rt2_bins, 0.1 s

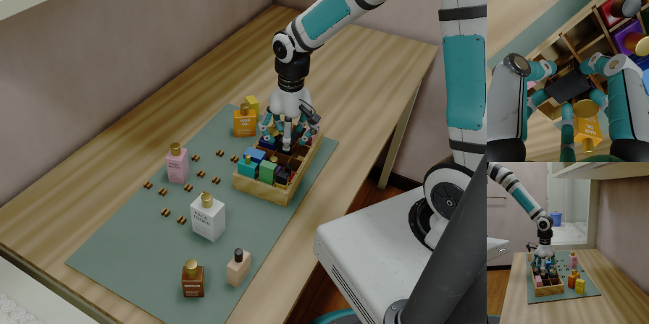R 488 82 852, -2 -3 -100, 78 62 -3, 61, tips 0 -37 146, 36 -12 146, 24 32 147, -23 31 147, -36 -12 147. Base. Camera -215 538 1545, 66 -31 -69, -42 -91 1

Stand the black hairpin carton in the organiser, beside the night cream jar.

0 128 128 128 128 128 128 164 128 128 128 128 128 128 128 128 128 128 128 128 128 128 128 128 128 128
